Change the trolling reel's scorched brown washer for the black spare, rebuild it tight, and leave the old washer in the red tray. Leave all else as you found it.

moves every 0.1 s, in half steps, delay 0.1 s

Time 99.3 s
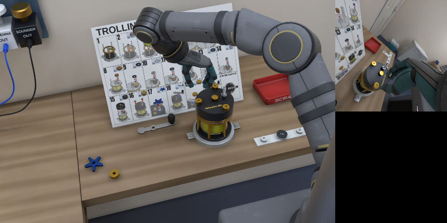C544 R511661436500600500600500504022t513522605i520557605m505557605e549601390

R502570502e486510502
R502550502
R502536500
R502520500
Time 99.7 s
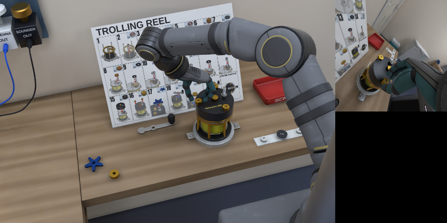C544 R511671437500600500600500503022t513522605i520557605m505557605e547603391

hold
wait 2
Rt500503500i500498500m500498500
Rt500505500i500496500m500496500
Ri500496500m500495500
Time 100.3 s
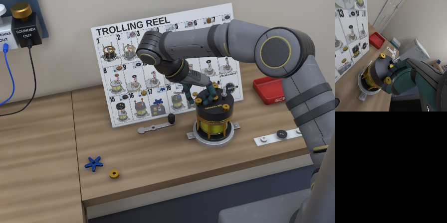C544 R511673437500600500600500504020t513523605i520556605m505556605e547603391

Rt500505500i500496500m500495500
Rt500500499i500496500m500495500
Rt500499500i500495500m500498500
Rt500505499i500499500
